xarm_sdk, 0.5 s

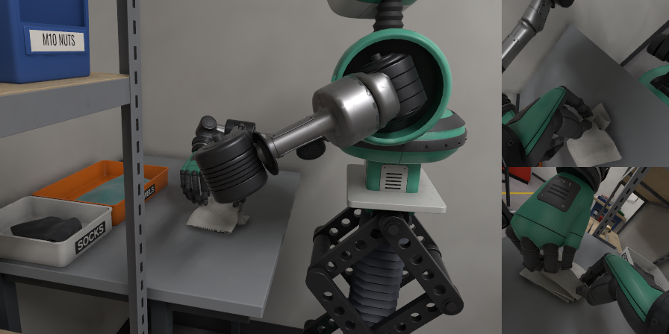R 440 -49 52, -14 16 -98, -1 99 16, 1, tips 19 36 125, 22 53 127, 6 49 126, -13 47 121, -27 49 109. L 342 -46 61, 14 17 -98, -1 99 17, 2, tips 12 -36 124, 22 -53 126, 9 -53 128, -13 -49 123, -28 -49 109. Base. Camera 106 942 470, 20 -94 -29, -97 -22 5
right.set_servo_cartesian([440.3, -49.4, 51.6, 170.5, -8.0, -178.3])
right.set_gripper_position(5)
right.move_thumb(19.1, 35.9, 124.7)
right.move_index(22.1, 53.4, 126.6)
right.move_middle(5.7, 49.5, 126.5)
right.move_ring(-12.6, 47.3, 121.1)
right.move_little(-27.4, 49.2, 109.4)
left.set_servo_cartesian([341.9, -46.2, 60.6, 170.3, 8.0, 179.2])
left.set_gripper_position(18)
left.move_thumb(11.6, -36.2, 124.3)
left.move_index(22.5, -53.0, 126.0)
left.move_middle(9.3, -53.4, 127.7)
left.move_ring(-12.9, -49.3, 122.6)
left.move_little(-27.8, -49.5, 109.3)
base.move(0.0, 0.0, 0.0)

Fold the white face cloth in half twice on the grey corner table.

right.set_servo_cartesian([439.9, -9.3, 46.8, 168.2, -7.8, -177.9])
right.set_gripper_position(0)
right.move_thumb(20.5, 74.7, 104.4)
right.move_index(18.3, 27.8, 114.7)
right.move_middle(4.7, 37.1, 119.0)
right.move_little(-27.3, 49.4, 109.4)
left.set_servo_cartesian([341.4, -5.5, 56.5, 167.1, 7.7, 178.8])
left.set_gripper_position(2)
left.move_thumb(19.6, -74.8, 104.7)
left.move_index(18.9, -31.9, 115.8)
left.move_middle(4.6, -37.9, 119.6)
left.move_ring(-11.4, -42.7, 119.2)
left.move_little(-27.6, -49.6, 109.2)
